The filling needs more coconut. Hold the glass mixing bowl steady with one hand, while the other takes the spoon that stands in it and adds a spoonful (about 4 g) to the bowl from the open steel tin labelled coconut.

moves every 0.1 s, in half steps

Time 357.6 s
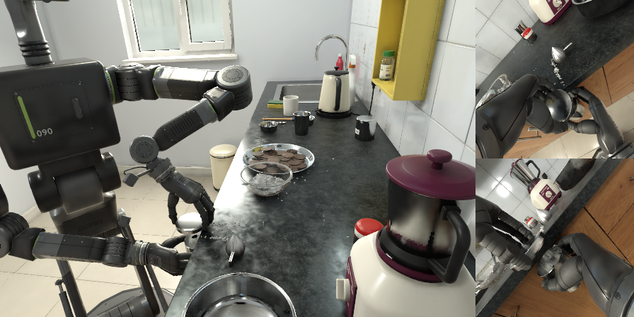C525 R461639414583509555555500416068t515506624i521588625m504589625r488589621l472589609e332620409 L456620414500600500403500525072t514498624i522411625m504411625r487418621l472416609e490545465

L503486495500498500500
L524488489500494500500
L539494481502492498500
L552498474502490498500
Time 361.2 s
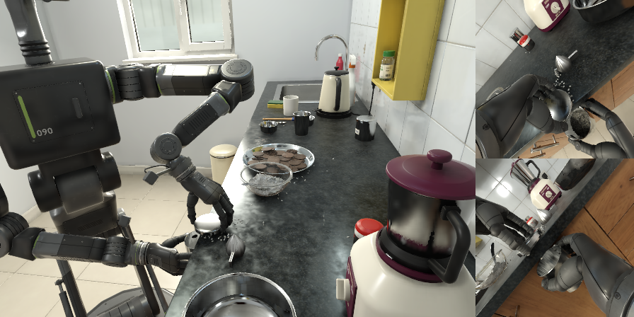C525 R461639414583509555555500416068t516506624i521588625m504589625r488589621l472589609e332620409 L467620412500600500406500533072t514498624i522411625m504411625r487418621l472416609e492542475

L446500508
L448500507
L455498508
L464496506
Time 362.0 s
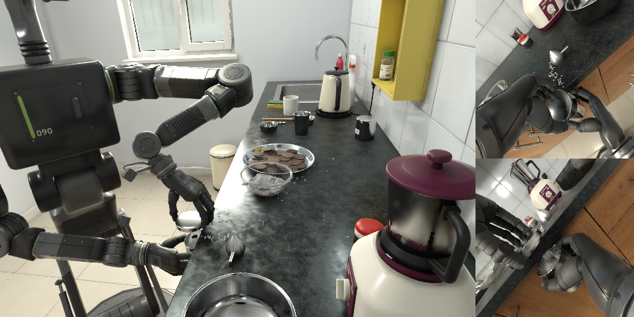C525 R461639414583509555555500416068t515505624i521588625m504589625r488589621l472589609e332620409 L457619414500600500406500533072t514498624i522411625m504411625r487418621l472416609e491543469

L573498488
L585498487500500498500
L589498487
L589498487500500498500
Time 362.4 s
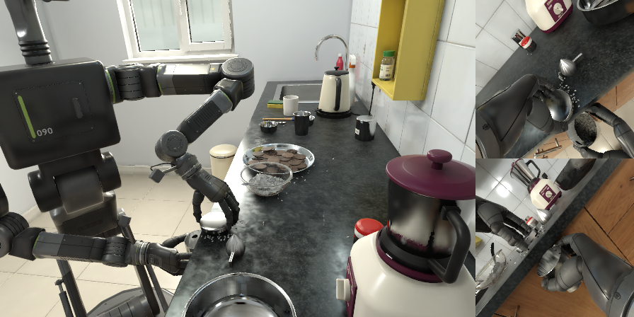C525 R461639414583509555555500416068t515505624i521588625m504589625r488589621l472589609e332620409 L475619411500600500406500533072t514498624i522411625m504411625r487418621l472416609e492541480

L591496484e501488533
L589496485500500498500e502486526
L578496483
L562498484499500496500
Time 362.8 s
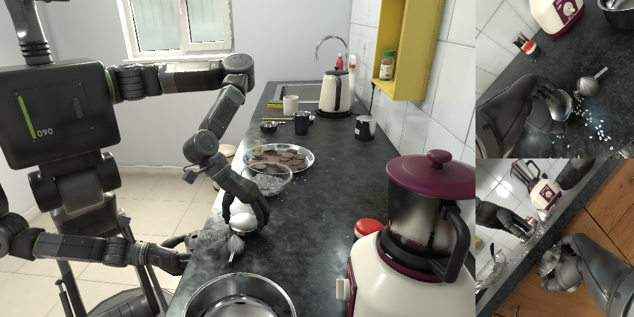C525 R461639414583509555555500416068t515506624i521588625m504589625r488589621l472589609e332620409 L492619408500600500406500534072t514498624i522411625m504411625r487418621l472416609e493539485

L535496490
hold
hold
hold
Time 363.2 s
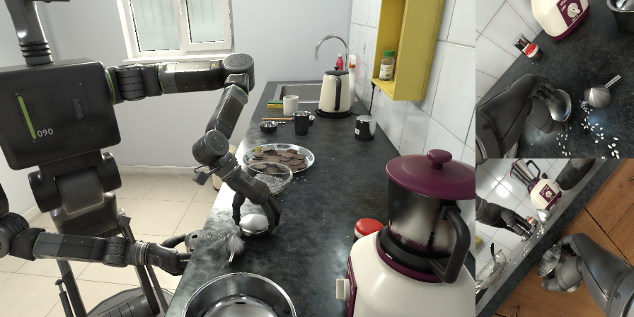C525 R461639414583509555555500416068t515505624i521588625m504589625r488589621l472589609e332620409 L498619407502600500406502534072t514498624i522411625m504411625r487418621l472416609e492539485

hold
hold
L498498498
hold
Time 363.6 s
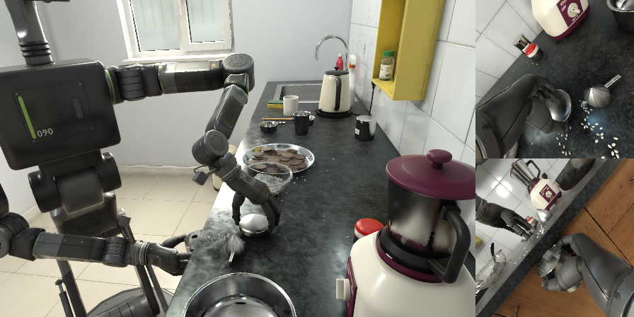C525 R461639414583509555555500416068t515505624i521588625m504589625r488589621l472589609e332620409 L498619407502600500406502533072t514498624i522411625m504411625r487418621l472416609e493539485

hold
hold
hold
hold
hold
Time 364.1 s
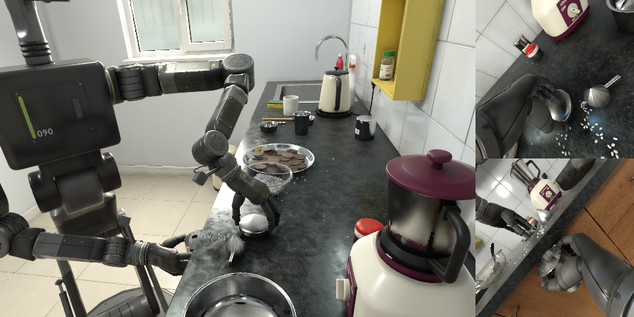C525 R461639414583509555555500416068t515505624i521588625m504589625r488589621l472589609e332620409 L498619407502600500406502533072t514498624i522411625m504411625r487418621l472416609e493539485

hold
L521498520500490500500
L544498542498482502500
L564498558498478502500
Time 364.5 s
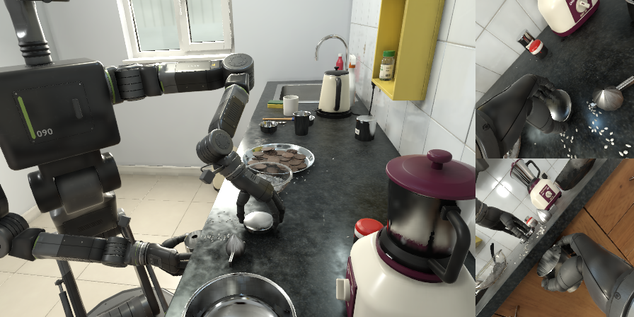C525 R461639413583509555555500416068t515505624i521588625m504589625r488589621l472589609e332620409 L503619410501600499404501527072t514498624i522411625m504411625r487418621l472416609e492539489

L575496563500476500500
Rt499522498m501494499 L580496564500478498500
L581496562500480498500e494494546
L583494562502482500500
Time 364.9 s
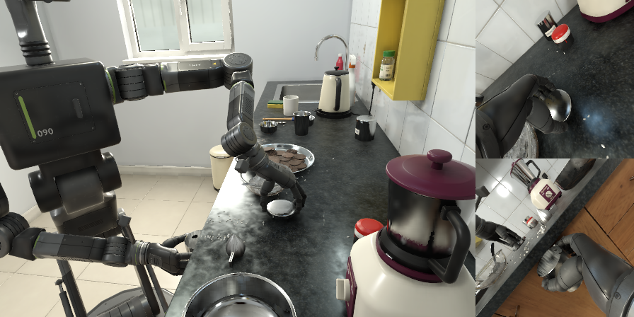C525 R461639414583509555555500416068t515505624i521588625m504589625r488589621l472589609e332620409 L517619422501600499401501513072t514498624i522411625m504411625r487418621l472416609e491539500

L585492559502482500500
L585494561500486500500
L582492564500488498500
Rt501522499 L572490574500488498500
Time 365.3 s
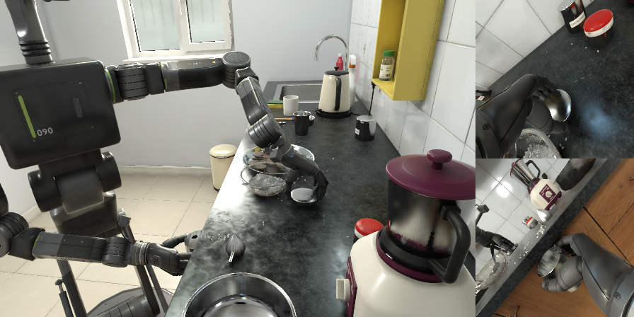C525 R461639413583509555555500416068t514505624i521588625m504589625r488589621l472589609e332620409 L535618435501600500400501502072t514498624i522411625m504411625r487418621l472416609e490539508

L559490583500490500500
L543490593500492500500
L531492596500494498500
L523494587500494498500
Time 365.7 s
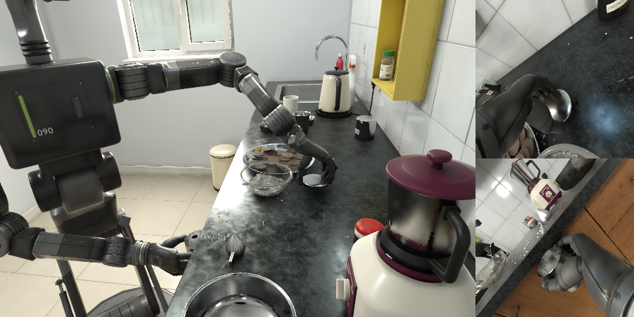C525 R461639414583509555555500416068t514505624i521588625m504589625r488589621l472589609e332620409 L548617456501600499400501495072t514498624i522411625m504411625r487418621l472416609e485540520

Rt502523499i499489500 L518496574502492500500
L509498541
L501498514
hold
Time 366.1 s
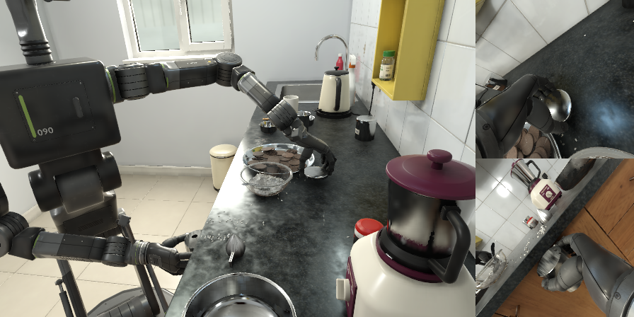C525 R461638414583509555555500416068t515506625i520588625m504589625r488589621l472589609e332620408 L550616466501600500400501491072t514498624i522411625m504411625r487418621l472416609e482541526

hold
hold
hold
L500498498
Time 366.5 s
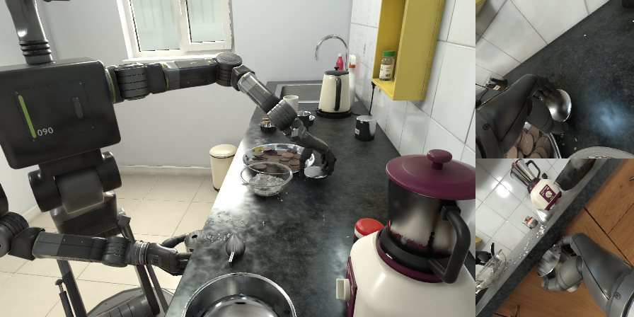C525 R461639414583509555555500416068t515506625i520588625m504589625r488589621l472589609e332620408 L550616466501600500400501491072t514498624i522411625m504411625r487418621l472416609e482541526

L501496496
hold
hold
L498498498
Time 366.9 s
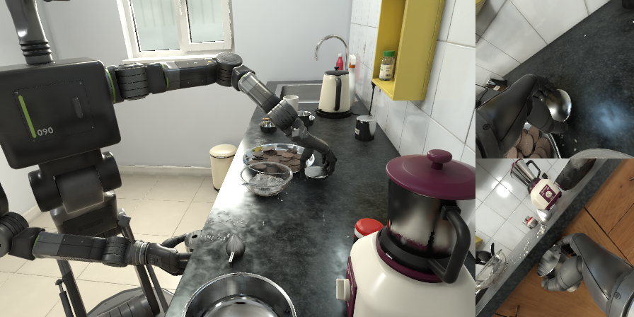C525 R461639414583509555555500416068t515506625i520588625m504589625r488589621l472589609e332620409 L551616466501600500400501491072t514498624i522411625m504411625r487418621l472416609e482541525

hold
hold
hold
hold
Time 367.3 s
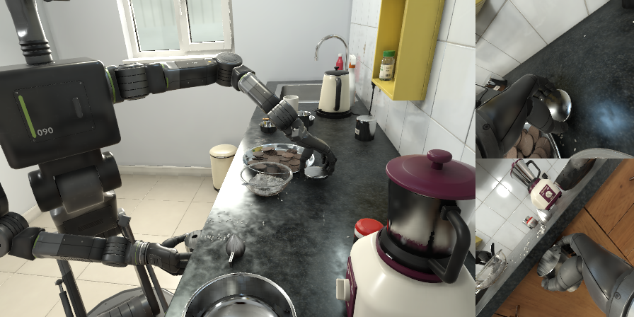C525 R461639414583509555555500416068t515506625i520588625m504589625r488589621l472589609e332620409 L551616466501600500400501491072t514498624i522411625m504411625r487418621l472416609e482541525

hold
hold
hold
hold
hold
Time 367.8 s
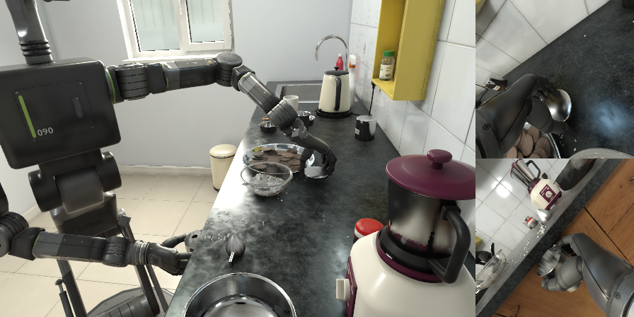C525 R461639414583509555555500416068t515506625i520588625m504589625r488589621l472589609e332620409 L551616466501600500400501491072t514498624i522411625m504411625r487418621l472416609e482541525

L498498500500498500500
L495500503
L493504506500496498500
L493506506500496498500
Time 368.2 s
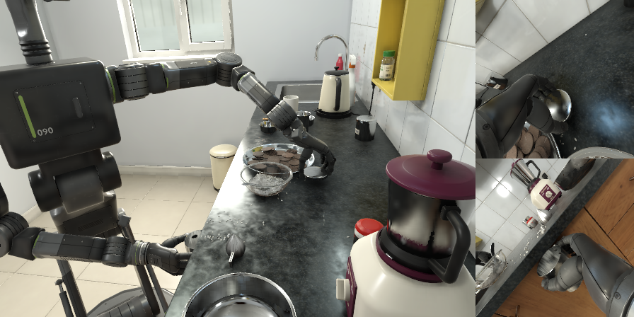C525 R461639414583509555555500416068t515506625i520588625m504589625r488589621l472589609e332620409 L550617467502600500401502490072t514498624i522411625m504411625r487418621l472416609e482541526

L493506506500496500500
Rt502522498i500488500m499494500 L491502506500496500500
L492498508
L492498508
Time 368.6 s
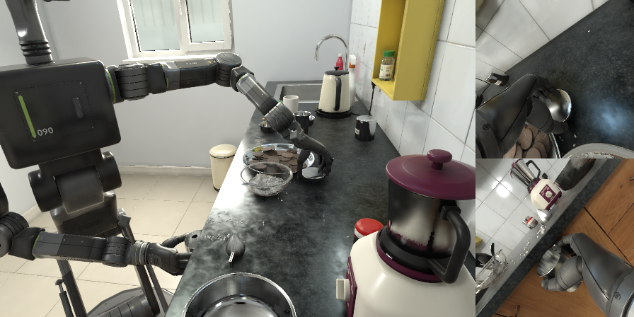C525 R461639414583509555555500416068t516506625i520588625m504589625r487589621l472589609e332620409 L549618468502600500401502487072t514498624i522411625m504411625r487418621l472416609e481541527

L492498508
L492498508
L490496510
L490498510
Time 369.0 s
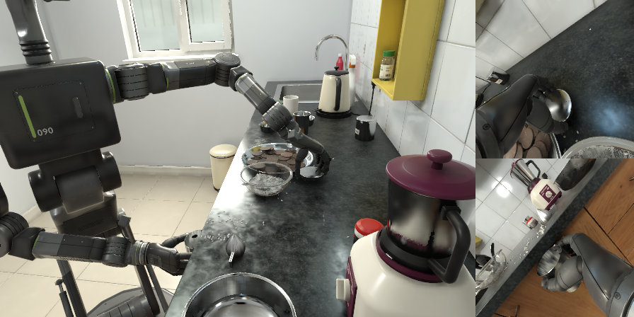C525 R461639414583509555555500416068t516506624i520588625m503589625r487589621l472589609e332620408 L547618470502600500401502487072t515498624i522411625m504411625r487418621l472416609e480541529

Rt500522498 L492498510
L492496508
L492496508
L492498508
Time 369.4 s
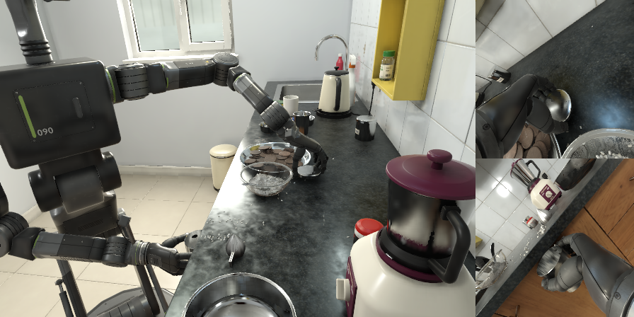C525 R461639414583509555555500416068t516506624i520588625m503589625r487589621l472589609e332620408 L546618472502600500401502487072t515498624i522411625m504411625r487418621l472416609e479542531

L492498510
L492498510
L490498508
L492498508
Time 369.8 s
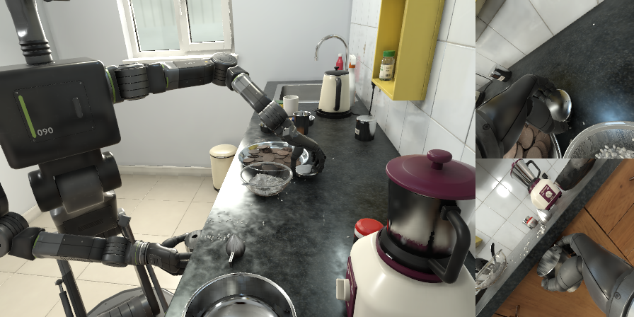C525 R461639414583509555555500416068t516506624i520588625m503589625r487589621l472589609e332620408 L545618474502600500401502487072t515498624i522411625m504411625r487418621l472416609e477542533

L492498508
Rt499522498m501494499 L495496505
hold
hold
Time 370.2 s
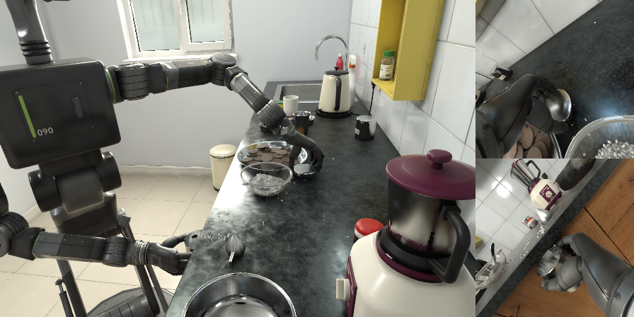C525 R461639414583509555555500416068t515506624i520588625m504589625r487589621l472589609e332620409 L544618476502600500401502487072t515498624i522411625m504411625r487418621l472416609e476542535

L498498498
hold
hold
hold
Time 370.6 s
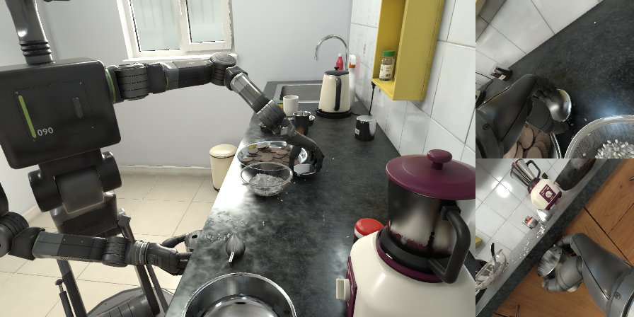C525 R461639414583509555555500416068t514506624i520588625m504589625r487589621l472589609e332620409 L544618476502600500401502487072t515498624i522411625m504411625r487418621l472416609e476542535

hold
hold
hold
hold
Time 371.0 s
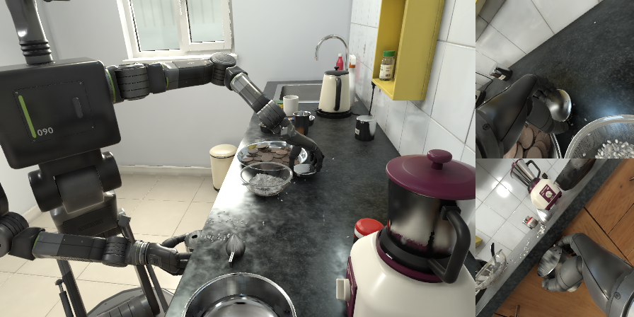C525 R461639414583509555555500416068t514506624i520588625m504589625r487589621l472589609e332620409 L544618476502600500401502487072t515498624i522411625m504411625r487418621l472416609e476542535

hold
hold
Rt501522499
hold
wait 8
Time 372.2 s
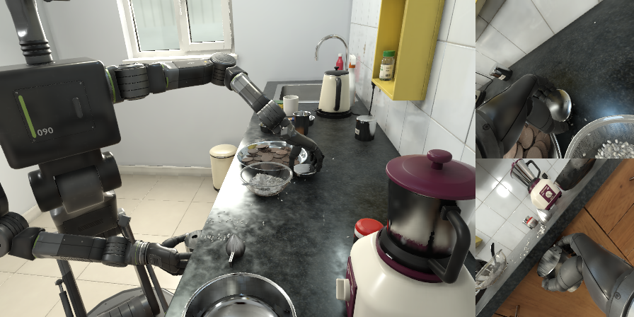C525 R461639414583509555555500416068t515505624i520588625m504589625r487589621l472589609e332620409 L544618476502600500401502487072t515498624i522411625m504411625r487418621l472416609e476542535

hold
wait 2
Rt502522499m500494500
L495498495500506500500
L487502488500516500500
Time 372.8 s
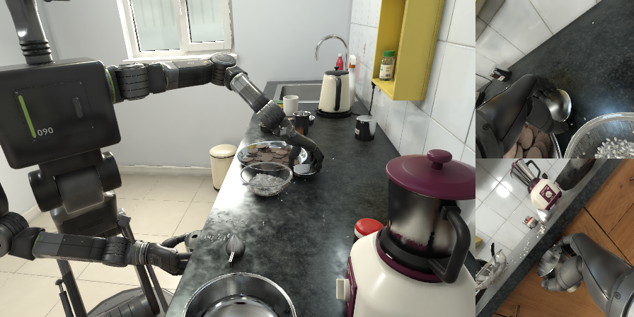C525 R461639414583509555555500416068t515505624i520588625m504589625r487589621l472589609e332620409 L543618475502600500401502490072t515498624i522411625m504411625r487418621l472416609e476542535

L481502486498522498500
L477500487497524497500
L481502490498522498500
L492508490500518498500
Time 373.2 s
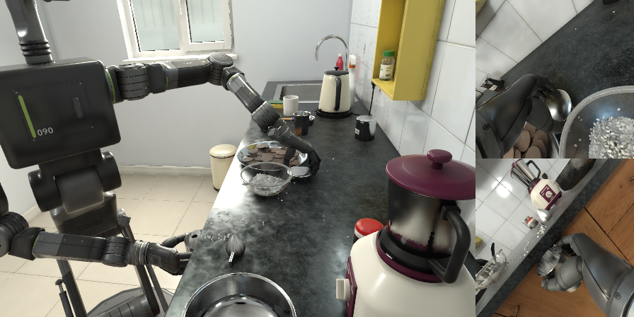C525 R461638414583509555555500416068t515505624i520588625m504589625r487589621l472589609e332620408 L539619473503600498400503506072t515498624i522411625m504411625r487418621l472416609e474542538

L500510492500512500500
L504504491500506500500
L511500485
L519498475500498500500
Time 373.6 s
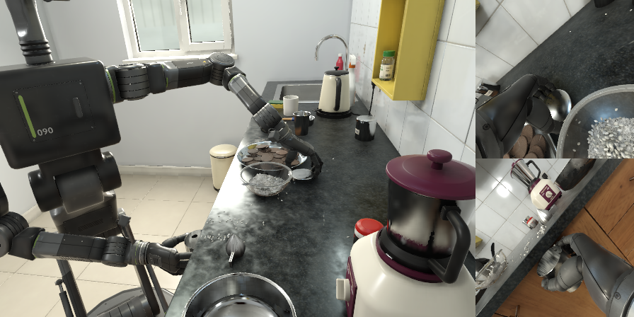C525 R461638414583509555555500416068t515505624i520588625m504589625r487589621l472589609e332620409 L541620471503600498401503510072t515498624i522411625m504411625r487418621l472416609e475542537

L526498468500494500500
L529498463500490500500
L531498463500488500500
L531498463500488500500
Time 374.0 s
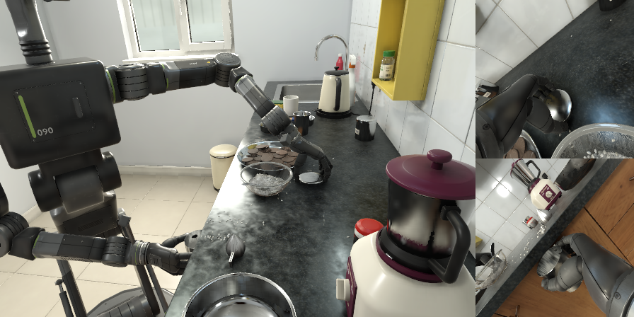C525 R461639414583509555555500416068t515505624i520588625m504589625r487589621l472589609e332620409 L548621464503600498400503503072t515498624i522411625m504411625r487418621l472416609e481542528

L528498467500488500500e527494455
L521498475500490498500e520494463
L513492485500492498500e513494477
L508488498500494500500
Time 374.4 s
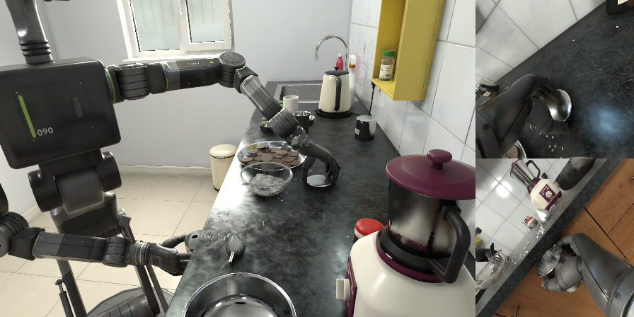C525 R461639414583509555555500416068t515505624i520588625m504589625r487589621l472589609e332620408 L552620459503600498400503496072t515498624i522411625m504411625r487418621l472416609e485541520

L512484516
L525490540
L540494561502500500500
L550498577
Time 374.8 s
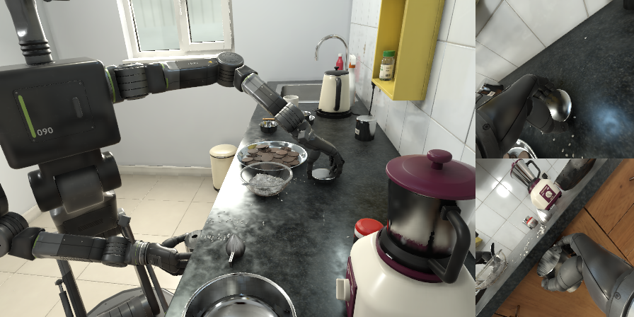C525 R461639414583509555555500416068t515505624i520588625m504589625r487589621l472589609e332620408 L558619469503600499400503496072t515498624i522411625m504411625r487418621l472416609e484541523

L554498586
L549496594
L546496596502500502500
Rt500522498i501489500 L544496597
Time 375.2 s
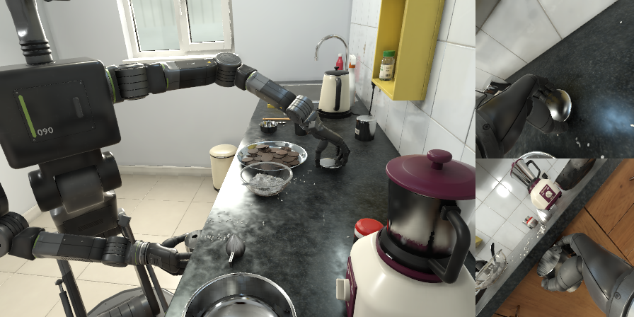C525 R461639414583509555555500416068t515505624i520588625m504589625r487589621l472589609e332620408 L569619489502600499400501496072t515498624i522411625m504411625r487418621l472416609e481541527

L543496593
L541498595
L540498589
L536496578502500500500
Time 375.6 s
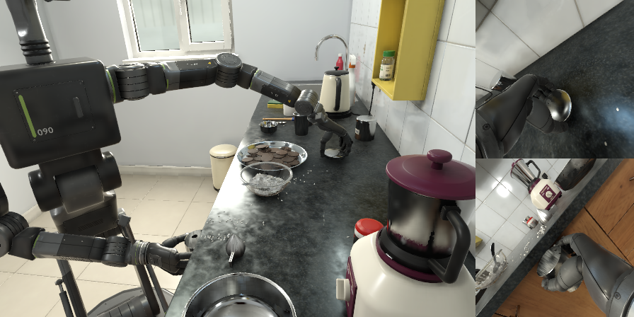C525 R461639414583509555555500416068t515506624i521588625m504589625r488589621l472589609e332620408 L577619507501600499400501496072t515498624i522411625m504411625r487418621l472416609e481542527

L525494556
L510496526
hold
hold
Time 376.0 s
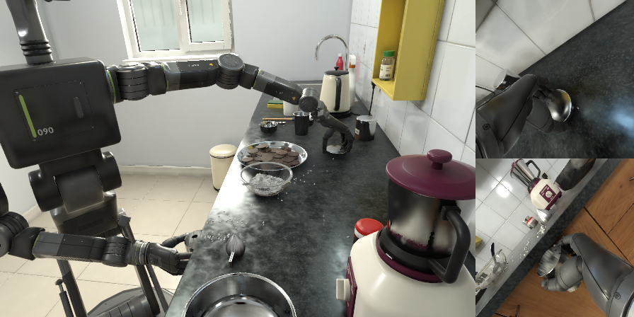C525 R461639414583509555555500416068t515506624i521588625m504589625r488589621l472589609e332620408 L581619514502600500400502496072t515498624i522411625m504411625r487418621l472416609e483543525

hold
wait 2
L495496497
hold
hold
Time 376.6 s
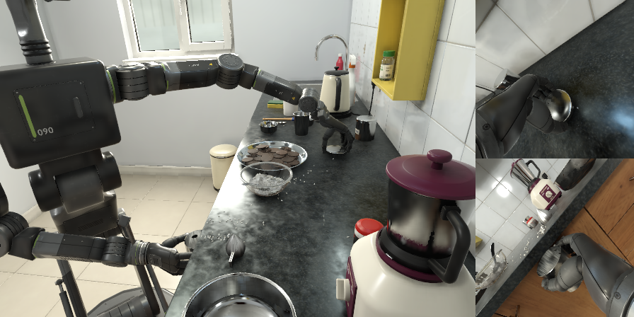C525 R461639414583509555555500416068t515506624i521588625m504589625r488589621l472589609e332620408 L581619514502600500400502496072t515498624i522411625m504411625r487418621l472416609e483543525

L492502493
L492510490500498500500
L488508482
L481502469
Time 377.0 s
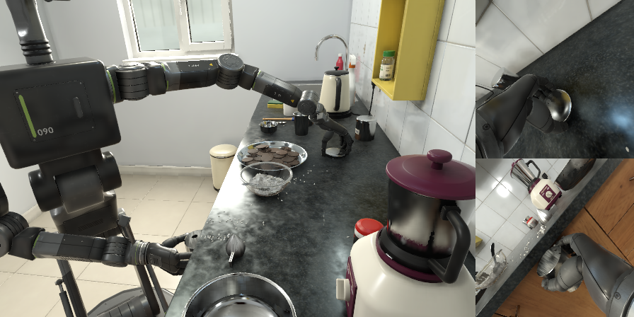C525 R461639414583509555555500416068t515506624i521588625m504589625r488589621l472589609e332620408 L579621512502600500400502495072t515498624i522411625m504411625r487418621l472416609e483543525

L471496451
L461496433
L459496425
L459496423
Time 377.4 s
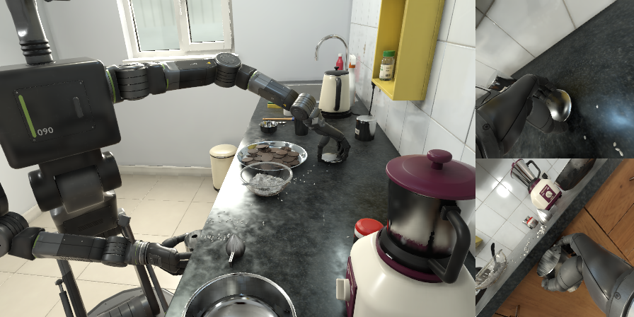C525 R461638414583509555555500416068t515506624i521588625m504589625r488589621l472589609e332620408 L572621498502600500400502495072t515498624i522411625m504411625r487418621l472416609e481542528

L459498425
L459498425
L459498427
L459496425500498500500
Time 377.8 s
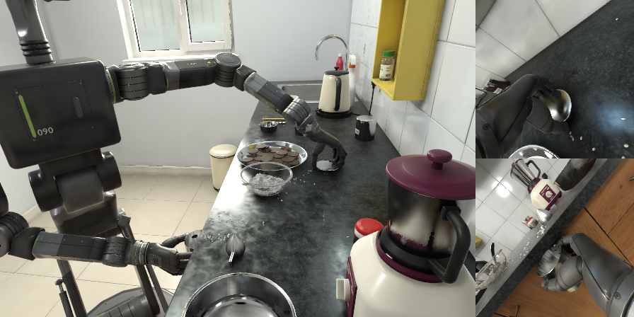C525 R461639414583509555555500416068t515506624i521588625m504589625r488589621l472589609e332620408 L565621485502600500400502495072t515498624i522411625m504411625r487418621l472416609e481542528

L459498425500494500500
L462498429500492502500
L469498441500490502500
L474496457500490500500
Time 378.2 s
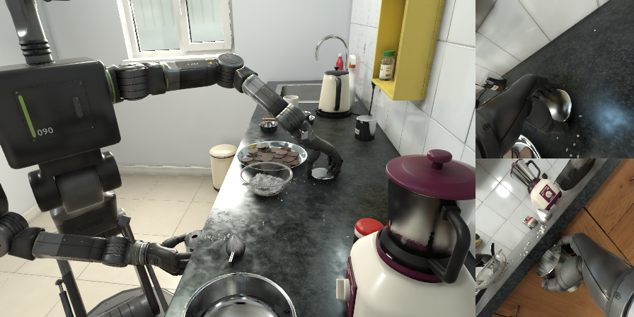C525 R461639414583509555555500416068t515506624i521588625m504589625r488589621l472589609e332620408 L557621470502600500401502488072t515498624i522411625m504411625r487418621l472416609e483542523

L484490481500488500500
L488484503500488500500
L484486528500488500500
L473492547498488500500
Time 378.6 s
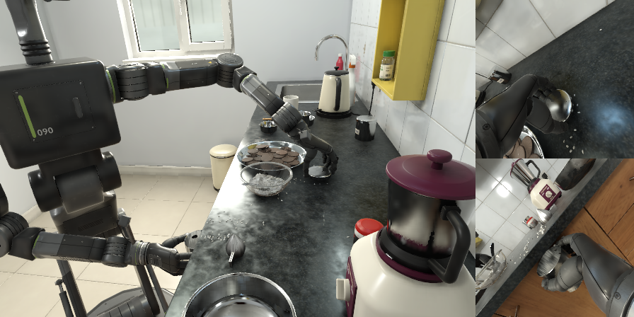C525 R461639414583509555555500416068t515506624i521588625m504589625r488589621l472589609e332620408 L554619472502600500402502480072t515498624i522411625m504411625r487418621l472416609e483542524

Rt501522499i499489500 L469496556496490499500
L470498552496494499500
L480504529498500500500
L493510504500504500500
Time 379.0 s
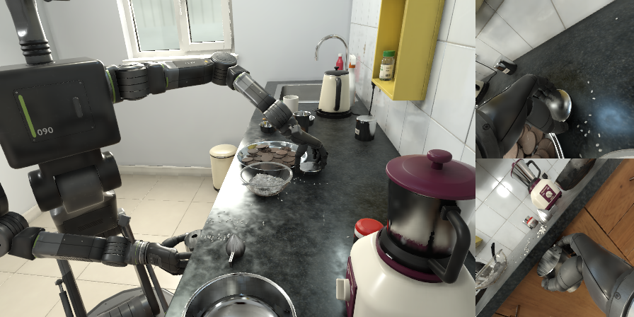C525 R461638414583509555555500416068t515506624i520588625m504589625r487589621l472589609e332620408 L549619481502600498403502476072t515498624i522411625m504411625r487418621l472416609e477541533

L502508489500508500500
L505502485500510500500
L506498472502512500500
L509498455502512500500
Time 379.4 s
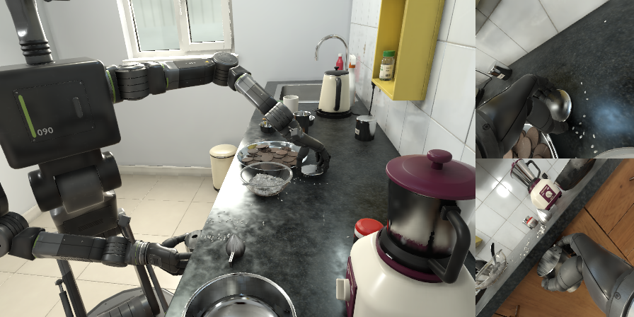C525 R461639414583509555555500416068t515506624i520588625m504589625r487589621l472589609e332620408 L550620476502600498401502484072t515498624i522411625m504411625r487418621l472416609e478541532

L510498444500512500500
L512498444500512500500
L513498446500512500500
L511498448500512500500e520494463
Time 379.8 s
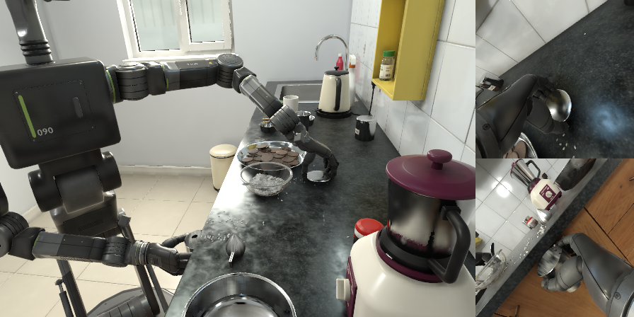C525 R461639414583509555555500416068t515506624i520588625m504589625r487589621l472589609e332620408 L553620465502600498400502493072t515498624i522411625m504411625r487418621l472416609e483542524

Re502500502 L509496457500512498500e516492470
L505494468500512498500
L499490488500512500500
L490484502500512500500
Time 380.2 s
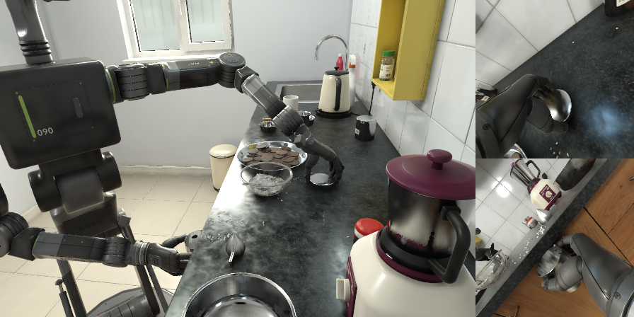C525 R461639414583509555555500416068t515506624i520588625m504589625r487589621l472589609e332620408 L554619460502600498400502502072t515498624i522411625m504411625r487418621l472416609e485541520

L477488515500512498500
L466494524500512498500
L456496532500512500500
L450498535500512500500
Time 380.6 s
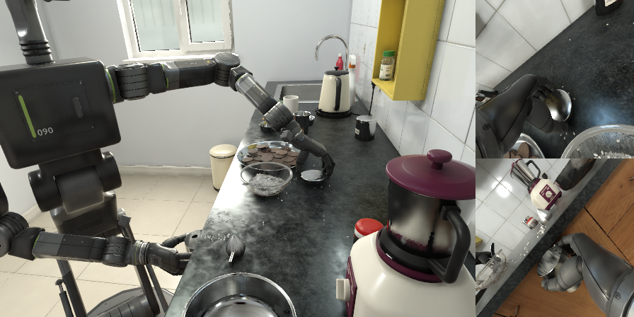C525 R461639414583509555555500416068t515506624i520588625m504589625r487589621l472589609e332620408 L547618466502600497401503510072t515498624i522411625m504411625r487418621l472416609e480541529

L452498533502512500500
L459498527502510500500
L477498515500508500500
hold
